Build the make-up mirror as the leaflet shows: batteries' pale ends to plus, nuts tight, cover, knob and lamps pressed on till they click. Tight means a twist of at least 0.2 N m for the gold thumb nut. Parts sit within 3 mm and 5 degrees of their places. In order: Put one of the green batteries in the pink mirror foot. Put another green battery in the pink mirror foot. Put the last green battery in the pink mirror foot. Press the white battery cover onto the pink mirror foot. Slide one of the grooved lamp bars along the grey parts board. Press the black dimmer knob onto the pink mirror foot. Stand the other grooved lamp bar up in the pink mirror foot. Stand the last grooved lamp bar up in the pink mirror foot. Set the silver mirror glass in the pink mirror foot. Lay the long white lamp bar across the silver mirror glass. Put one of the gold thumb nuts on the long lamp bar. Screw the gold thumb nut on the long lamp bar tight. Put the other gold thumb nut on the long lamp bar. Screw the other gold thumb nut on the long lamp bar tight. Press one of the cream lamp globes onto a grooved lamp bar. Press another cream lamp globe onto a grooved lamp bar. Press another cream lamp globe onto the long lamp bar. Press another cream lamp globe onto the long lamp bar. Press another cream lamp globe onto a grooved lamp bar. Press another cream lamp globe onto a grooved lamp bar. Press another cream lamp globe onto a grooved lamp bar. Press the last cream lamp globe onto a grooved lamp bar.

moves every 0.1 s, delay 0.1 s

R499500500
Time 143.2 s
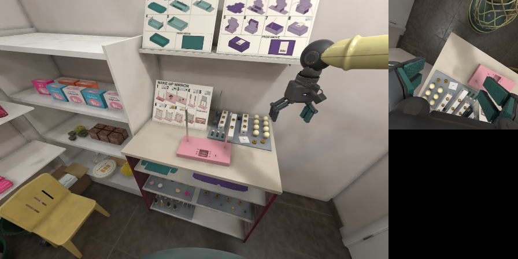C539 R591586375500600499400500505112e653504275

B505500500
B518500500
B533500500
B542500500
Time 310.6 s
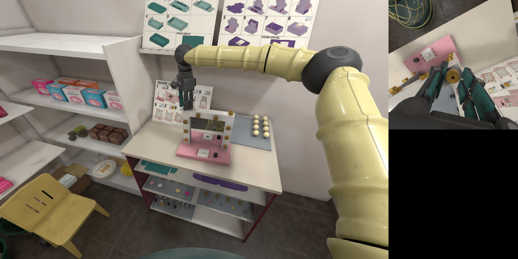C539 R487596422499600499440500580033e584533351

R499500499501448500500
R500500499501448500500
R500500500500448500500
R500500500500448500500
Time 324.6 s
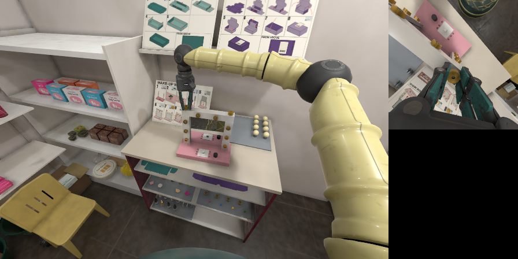C539 R487597422499600500402499480022e586540353

R500500500500552500500
R499500500499552500500
R499499500499553500500
R499499500500553500500
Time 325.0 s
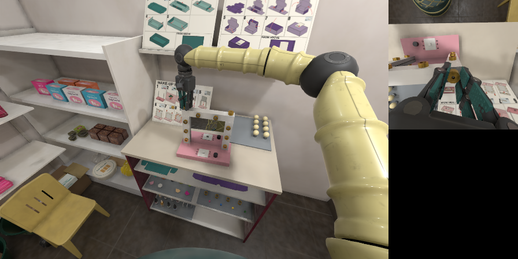C539 R487597422499600500417499556022e585535351

R499499500500552499500
R499499500500552499500
R499499500500552500500e493482494
R499499500500553500500
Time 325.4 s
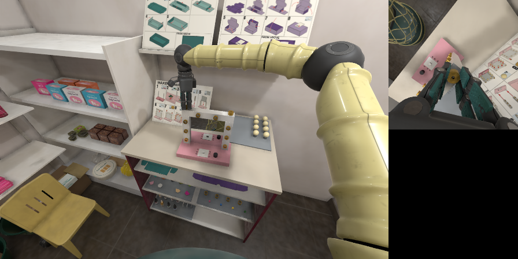C539 R487597422499600499492501600022e583529350

R499499500500553500500
R499499500500552500500
R499499500500552499500
R499499500499552499500
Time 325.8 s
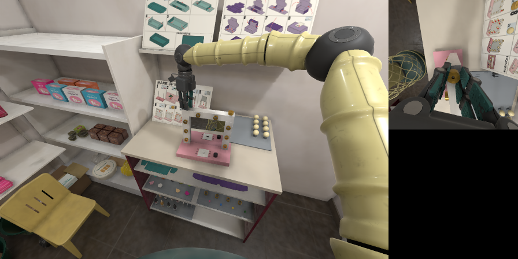C539 R487596422498600500566501575022e580521347

R499499500500554500500
R499499500500555500500e487479491
R499499500500555500500
R499499500500554499500
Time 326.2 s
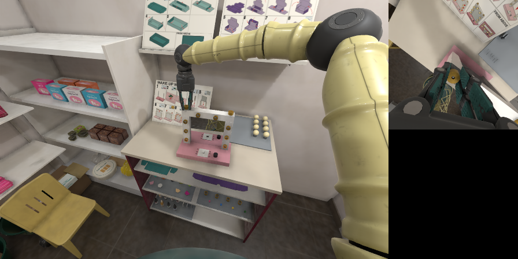C539 R487597422498600499600502504022e575513344

R499499500500555499500
R499499500500555499500
R499499500500555499500
R499499500500555499500e477479488
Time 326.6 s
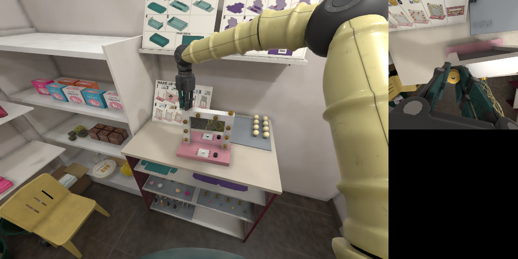C539 R487597422499600499570501429022e568505340

R499499500500555499500
R499499499499555499500
R499499499499554499500e472483487
R499499499500551499500
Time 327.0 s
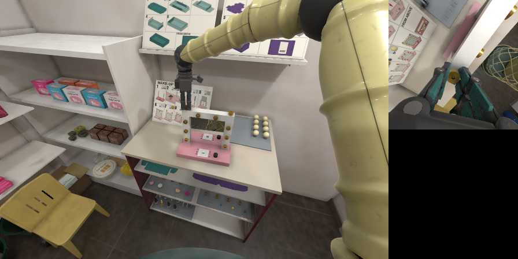C539 R487597422499600499494499400022e559498335

R499499499500532499500
R499499499500511500500
hold
hold
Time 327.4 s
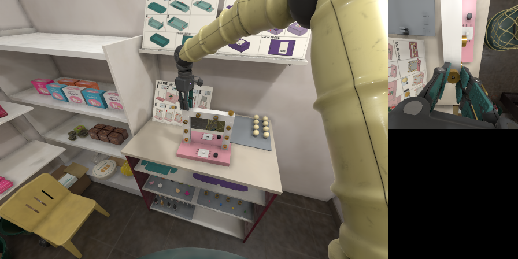C539 R487597422499600500447499415022e551493331

R499499499500480500510
R499499499500460500500
R499499500500452501500e535523517
R501500500500452501500
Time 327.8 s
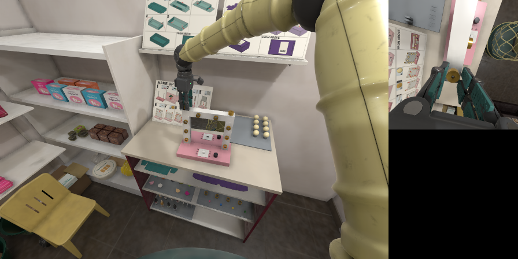C539 R487596422499600500474500403033e555495333

R502501501500453500500
R499500500500453500500
R498499499500452500500
R500500500500452500500
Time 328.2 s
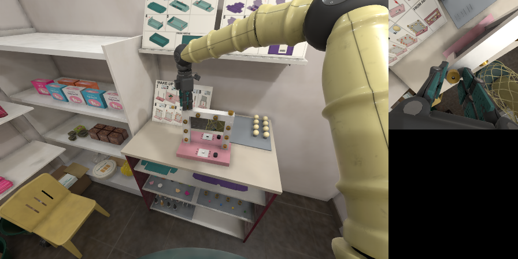C539 R487596422499600500544500410033e567504339

R501501501500453501500
R500500500500453501500
R499500499500453500500
R499500499500456500500
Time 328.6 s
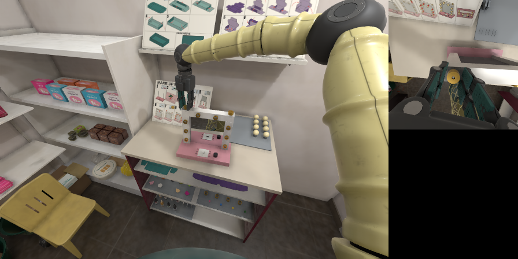C539 R487596422499600499593501463033e574512343

R500500500500473500500
R501500500500494500467
R500500499500516500500
R499500499500533500500
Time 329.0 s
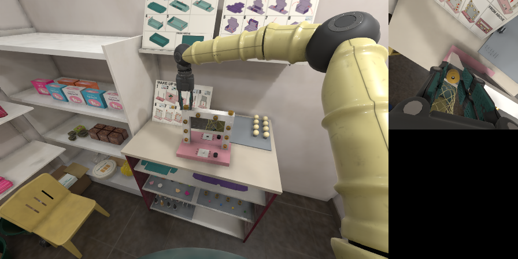C539 R487596422499600499600501502033e576516345

R499500500500541500500
R499499500500542500500
R499499500500542500500
R499499500500541499500
